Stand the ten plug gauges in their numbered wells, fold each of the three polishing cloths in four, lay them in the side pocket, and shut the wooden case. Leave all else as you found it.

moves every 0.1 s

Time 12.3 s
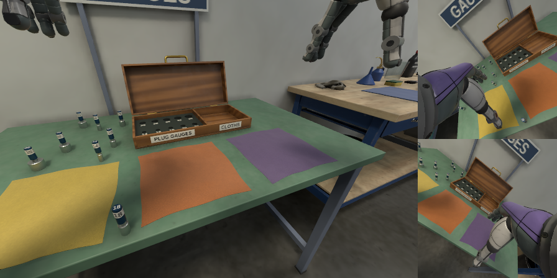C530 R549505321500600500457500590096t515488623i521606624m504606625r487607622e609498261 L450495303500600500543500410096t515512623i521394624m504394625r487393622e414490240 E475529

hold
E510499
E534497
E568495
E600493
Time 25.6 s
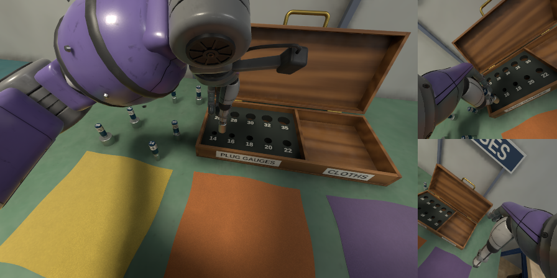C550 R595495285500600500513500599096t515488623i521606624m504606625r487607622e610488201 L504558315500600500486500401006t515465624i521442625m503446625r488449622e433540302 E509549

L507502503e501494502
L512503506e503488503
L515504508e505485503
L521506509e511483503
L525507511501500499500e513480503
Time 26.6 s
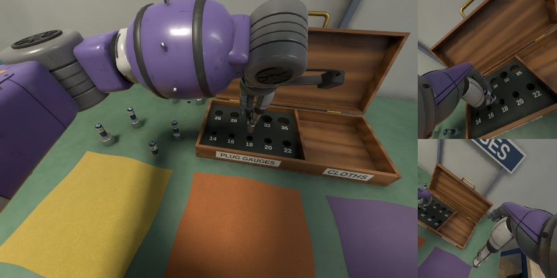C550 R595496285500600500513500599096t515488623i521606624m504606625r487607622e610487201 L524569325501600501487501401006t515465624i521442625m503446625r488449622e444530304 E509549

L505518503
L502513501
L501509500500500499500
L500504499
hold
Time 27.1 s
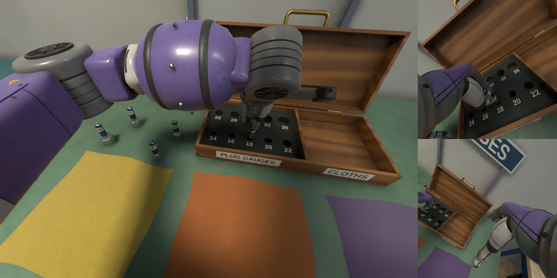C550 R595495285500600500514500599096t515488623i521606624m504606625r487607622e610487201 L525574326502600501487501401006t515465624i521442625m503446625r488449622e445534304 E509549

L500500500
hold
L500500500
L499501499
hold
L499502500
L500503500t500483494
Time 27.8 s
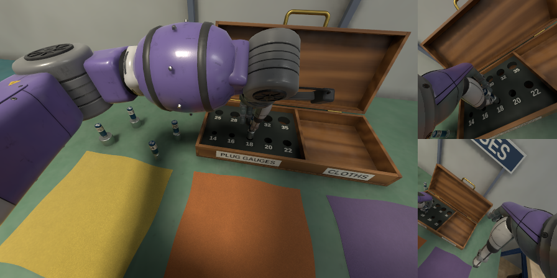C550 R595495285500600500513500599096t515488623i521606624m504606625r487607622e610487201 L525575326502600501487501401006t515465624i521442625m503446625r488449622e445534304 E509549

L500505500
L500505500
L500505500
L500505500
L500505500
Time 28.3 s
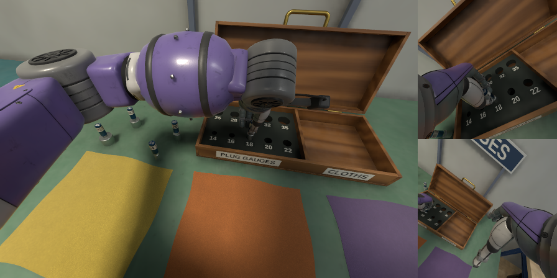C550 R595495285500600500513500599096t515488623i521606624m504606625r487607622e610487201 L525577326502600501487501401006t514465624i521442625m503446625r488449622e445536304 E509549

L500505500
L500505500
L500505500
L500505500
L500505500
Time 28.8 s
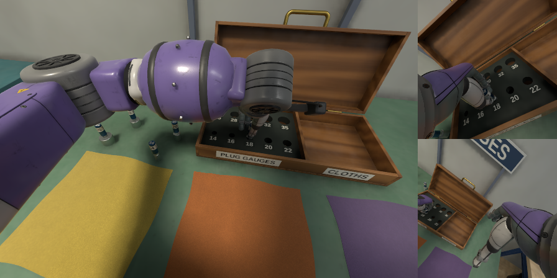C550 R595495285500600500513500599096t515488623i521606624m504606625r487607622e610487201 L525580326502600501487501401006t514465624i521442625m503446625r488449622e445538304 E509549

L500505500
L500505500
hold
L500500500
hold
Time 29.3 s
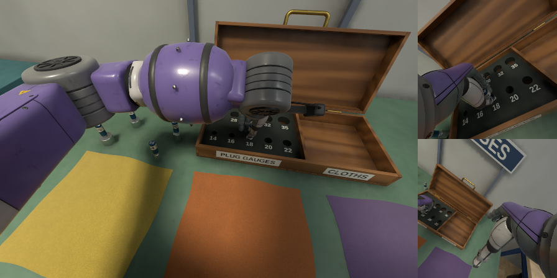C550 R595495285500600500513500599096t515488623i521606624m504606625r487607622e610487201 L525581326502600501487501401006t514465624i521442625m503446625r488449622e445538304 E509549

L500500500
hold
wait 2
Lt501491497i499508497m501503499
Lt500499500i500501500m500501500
Lt500501500i500499500m500499500r500499500
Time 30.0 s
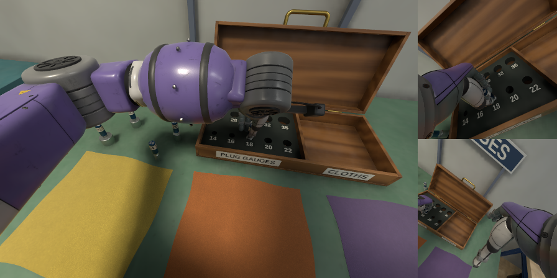C550 R595495285500600500513500599096t515488623i521606624m504606625r487607622e610487201 L525581326502600501487501401009t515467624i521441625m503446625r488449622e445538304 E509549

Lt500501500i500498500m500498500r500498500
Lt500501500i500498500m500498500r500497500
Lt500502500i500498500m500497500r500496500
Lt500508500i500492500m500492499r500493499
Lt500513500i500487500m500487499r500481500
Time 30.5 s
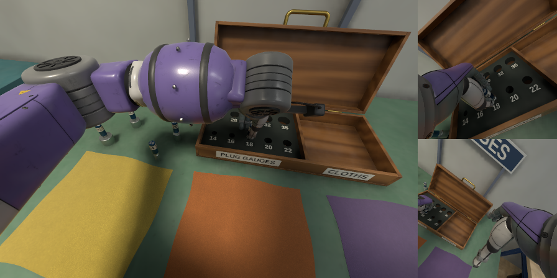C550 R595495285500600500513500599096t515488623i521606624m504606625r487607622e610487201 L525581326502600501487501401021t514472624i521435625m503439625r488442621e445538304 E509549

Lt500512500i500488500m500484500r500484500
Lm501488501r500490500
Lr500494500
Lt501501500
hold
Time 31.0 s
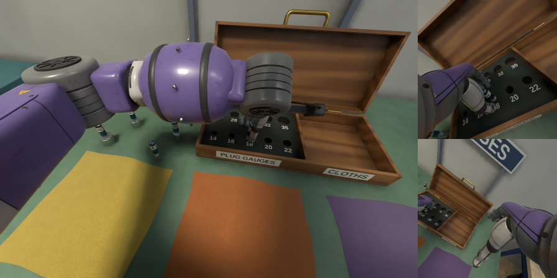C550 R595495285500600500513500599096t515488623i521606624m504606625r487607622e610487201 L525581326502600501487501401042t515482624i521425625m504425625r488425622e445538304 E509549

hold
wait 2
L500496499
L500490499
L500482500
L498477500
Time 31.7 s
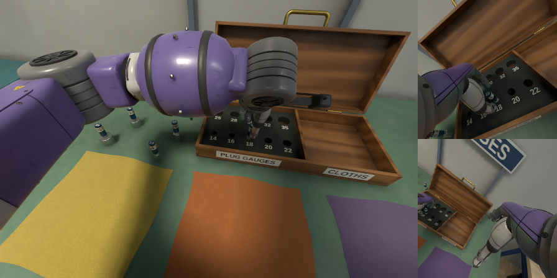C550 R595495285500600500513500599096t515488623i521606624m504606625r487607622e610487201 L525575325502600501487501401042t515482624i521425625m504425625r488425622e445536304 E509549

L489476498500502500500
L478478496500504500500
L466486494500506500500e463492496
L460495492500508501500e454496492
L457500491500509501500e450500488
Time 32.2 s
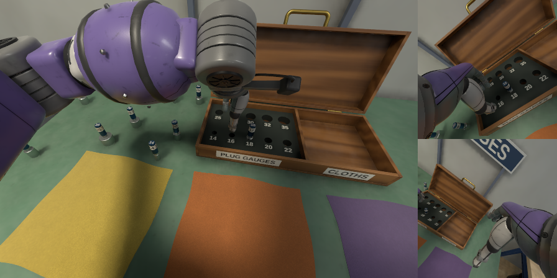C550 R595495285500600500513500599096t515488623i521606624m504606625r487607622e610488201 L509568322502600502476502403042t515482624i521425625m504425625r488425622e430532302 E509549

L457500491499509501500
L457500491499509501500
L456499491499509500500
L457500491499509500500
L457501492500509501500e453497466
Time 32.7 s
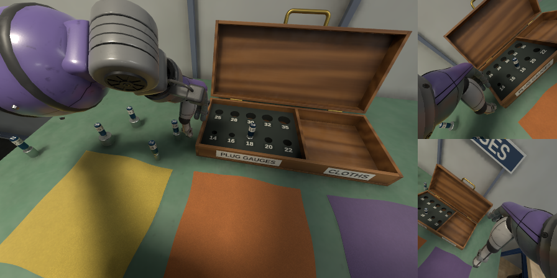C550 R595495285500600500513500599096t515488623i521606624m504606625r487607622e610487201 L486567317501600501460501408042t515482624i521425625m504425625r488425622e404533290 E509549

L457501492500509501500
L457500491499509501500
L460500492499508500500
L463501493500507500500
L470506494500506500500
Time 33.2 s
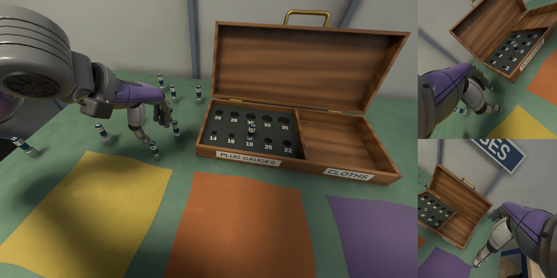C550 R595495285500600500513500599096t515488623i521606624m504606625r487607622e611488201 L465568312501600501447501415042t515482624i521425625m504425625r488425622e383531267 E509549

L479510495499504501500
L488511498
L495510499
L499506500500500500500
hold
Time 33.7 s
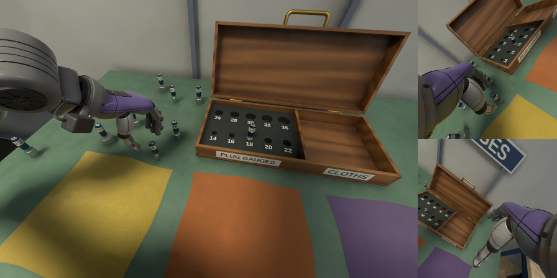C550 R595495285500600500513500599096t515488623i521606624m504606625r487607622e610488201 L461573311500600500445500417042t515482624i521425625m504425625r488425622e378532260 E509549

hold
hold
L501503501
L502507501
L503512501
L503515501
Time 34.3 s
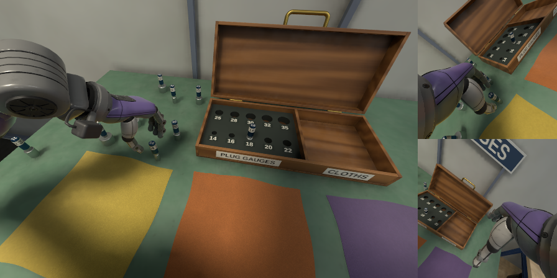C550 R595495285500600500513500599096t515488623i521606624m504606625r487607622e610487201 L462576312500600500445500417042t515482624i521425625m504425625r488425622e379533261 E509549

L502516500
L501515500
L500512500
L500508500
L500504500
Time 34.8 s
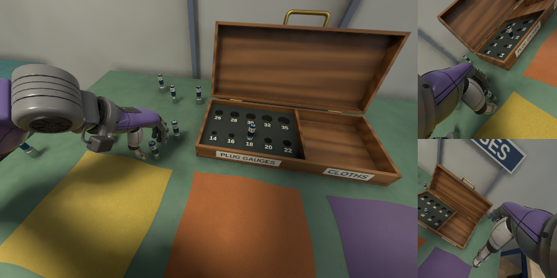C550 R595495285500600500513500599096t515488623i521606624m504606625r487607622e610487201 L462582312500600500445500417042t515482624i521425625m504425625r488425622e379535261 E509549

hold
L500500500
Lt500497500i500503500m500503500r500503500
Lt500495500i500505500m500505500r500505500
Lt500495500i500505500m500505500r500505500
Lt500496500i500505500m500505500r500505500
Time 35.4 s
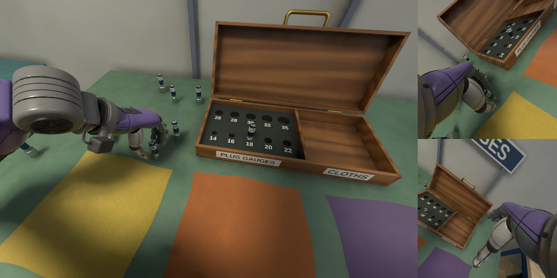C550 R595495285500600500513500599096t515488623i521606624m504606625r487607622e610487201 L462583312500600500445500417033t515477624i521430625m504430625r488430622e379535261 E509549

Lt500496500i500505500m500505500r500505500
Lt500496500i500505500m500505500r500505500
Lt500496500i500505500m500505500r500505500
Lt500496500i500505500m500505500r500505500
Lt500496500i500505500m500505500r500505500
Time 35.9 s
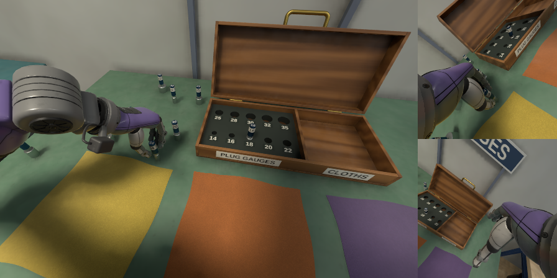C550 R595495285500600500513500599096t515488623i521606624m504606625r487607622e610487201 L462583312500600500445500417021t515472624i521437626m504437625r488437622e379535261 E509549

Lt500496500i500505500m500505500r500505500
Lt499496500i500506500m500505500r500505500
Lt499496500i500506500m500505500r500505500
Lt499500500i500501500m500506500r500505500
Lm500506500r500505500
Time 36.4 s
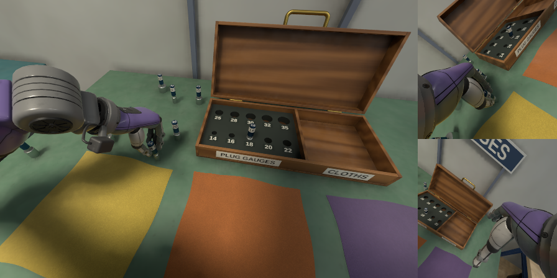C550 R595495285500600500513500599096t515488623i521606624m504606625r487607622e610487201 L462583312500600500445500417011t515470625i521443626m504445626r488445622e379535261 E509549

Lt501494498i499505498m500501499r500506500
Lt502485496i499509497m500501498
Lt502482495i499510497m500502498
Lt501484496m500503498
Lt501486496i499511496m500504498
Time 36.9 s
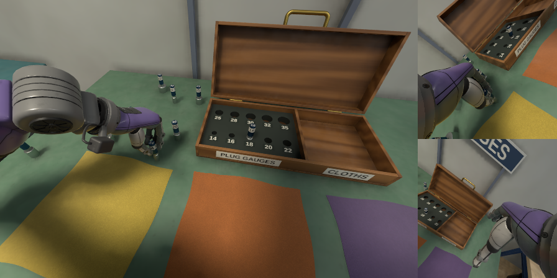C550 R595495285500600500513500599096t515488623i521606624m504606625r487607622e610487201 L462583312500600500445500417008t515466624i521442626m504444625r488450622e379535261 E509549

Li499512496
hold
Lt502485495i500513495
Lm501505498
Li499513495
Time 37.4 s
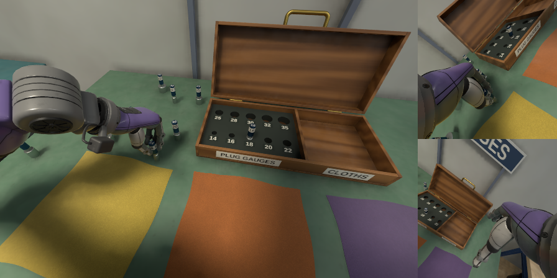C550 R595495285500600500513500599096t515488623i521606624m504606625r487607622e610487201 L462583312500600500445500417007t514466624i522444626m504445625r488450622e379535261 E509549

L500497500t503484495
L500492500
L500486500t503483494
L500481500i499513495m500505497
L500474500t503482494
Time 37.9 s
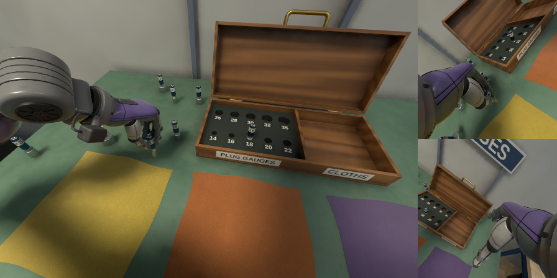C550 R595495285500600500513500599096t515488623i521606624m504606625r487607622e610487201 L462576312500600500445500417007t514466624i522443626m504445625r488450622e379534261 E509549

L502470500i499514495e502489505
L509471504500498500500t504482494
L517475508500495500500
L525486512500492499500t504481493i498514494
L531494515500489499500
